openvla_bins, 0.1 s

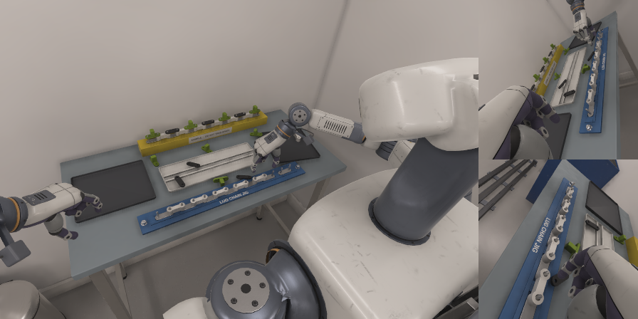R 89 27 954, -7 73 68, -92 21 -32, 44, tips 15 6 124, 15 87 125, 6 44 74, -10 41 65, -22 39 58. L -334 133 578, 5 57 82, -51 72 -47, 34, tips 15 -13 124, 15 -80 125, 7 -43 74, -10 -40 66, -22 -39 60. Base. Camera 712, 8 -74 -67

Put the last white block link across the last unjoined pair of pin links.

136 120 136 126 143 141 118 128 128 128 128 128 128 128 128 128 128 127 129 128 128 128 128 128 128 128 128 128 92 128 128 128 128 128 128 128 128 128 128 128 128 128 128 128 128 128 128
